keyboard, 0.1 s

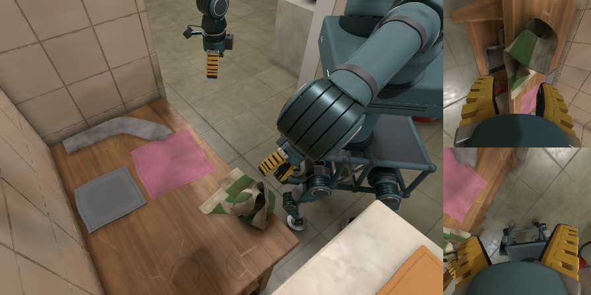R -33 474 758, 0 100 0, 16 0 99, 87. L 125 622 435, -66 67 -34, -61 -74 -27, 63. Camera 1231, -2 76 65, 100 3 0

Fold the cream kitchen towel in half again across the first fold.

L> a2 f10 s3 q2 j1 x1
